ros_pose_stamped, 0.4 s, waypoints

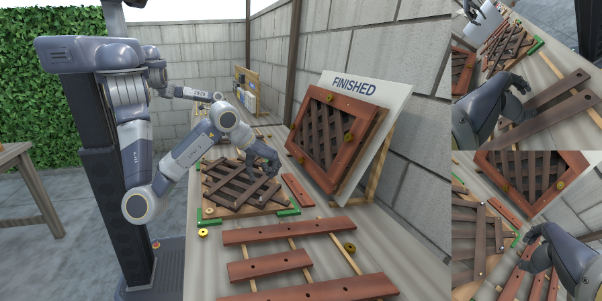R 442 -286 173, 1 0 -100, 99 17 1, 41, tips 14 19 124, 24 74 126, 6 75 125, -10 40 66, -22 40 59. L 365 340 47, 0 0 -100, 1 100 0, 40, tips 15 -19 124, 24 -74 125, 6 -75 125, -10 -40 66, -21 -39 60. Base. Camera 273 -841 536, 10 90 -43, 99 -13 -4
right_pose: {position: {x: 0.4415, y: -0.2861, z: 0.1731}, orientation: {x: 0.645, y: 0.764, z: 0.003, w: 0.002}}
right_gripper: {position: 0.0409}
right_thumb: {thumb_x: 0.0145, thumb_y: 0.0187, thumb_z: 0.1241}
right_index: {index_x: 0.0237, index_y: 0.0743, index_z: 0.1255}
right_middle: {middle_x: 0.0059, middle_y: 0.0749, middle_z: 0.1248}
right_ring: {ring_x: -0.0098, ring_y: 0.0404, ring_z: 0.0661}
right_little: {little_x: -0.0215, little_y: 0.0395, little_z: 0.0592}
left_pose: {position: {x: 0.3648, y: 0.3405, z: 0.0473}, orientation: {x: -0.006, y: -1.000, z: 0.001, w: 0.002}}
left_gripper: {position: 0.0403}
left_thumb: {thumb_x: 0.0149, thumb_y: -0.0191, thumb_z: 0.1243}
left_index: {index_x: 0.0240, index_y: -0.0742, index_z: 0.1255}
left_middle: {middle_x: 0.0064, middle_y: -0.0746, middle_z: 0.1254}
left_ring: {ring_x: -0.0098, ring_y: -0.0403, ring_z: 0.0658}
left_little: {little_x: -0.0212, little_y: -0.0387, little_z: 0.0597}
base: {forward: 0.0000, left: 0.0000, turn_left: 0.000}

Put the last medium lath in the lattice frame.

right_pose: {position: {x: 0.4421, y: -0.2860, z: 0.1723}, orientation: {x: 0.645, y: 0.764, z: 0.003, w: 0.002}}
right_gripper: {position: 0.0415}
right_thumb: {thumb_x: 0.0145, thumb_y: 0.0188, thumb_z: 0.1241}
right_index: {index_x: 0.0237, index_y: 0.0752, index_z: 0.1255}
right_middle: {middle_x: 0.0059, middle_y: 0.0747, middle_z: 0.1247}
right_ring: {ring_x: -0.0098, ring_y: 0.0402, ring_z: 0.0656}
right_little: {little_x: -0.0213, little_y: 0.0395, little_z: 0.0587}
left_pose: {position: {x: 0.3648, y: 0.3405, z: 0.0233}, orientation: {x: 0.000, y: -1.000, z: 0.001, w: 0.000}}
left_gripper: {position: 0.0409}
left_thumb: {thumb_x: 0.0148, thumb_y: -0.0191, thumb_z: 0.1243}
left_index: {index_x: 0.0239, index_y: -0.0749, index_z: 0.1255}
left_middle: {middle_x: 0.0062, middle_y: -0.0740, middle_z: 0.1253}
left_ring: {ring_x: -0.0099, ring_y: -0.0402, ring_z: 0.0654}
left_little: {little_x: -0.0209, little_y: -0.0386, little_z: 0.0598}
base: {forward: 0.0000, left: 0.0005, turn_left: 0.000}
